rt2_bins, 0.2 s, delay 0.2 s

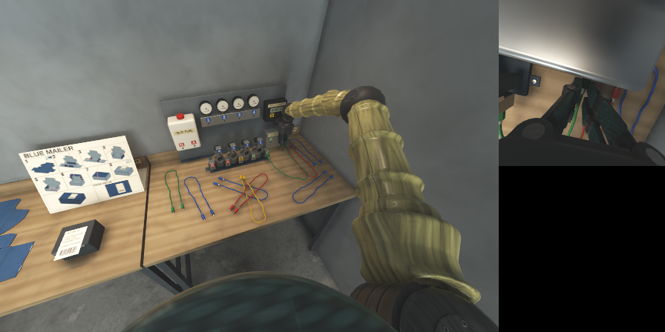R 964 -505 72, 11 0 -99, 3 -100 0, 12. Base. Head -17 44. Camera 130 -25 759, 69 -21 -69, -29 -96 0

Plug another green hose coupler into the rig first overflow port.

0 129 128 128 128 128 127 197 128 128 128 128 128
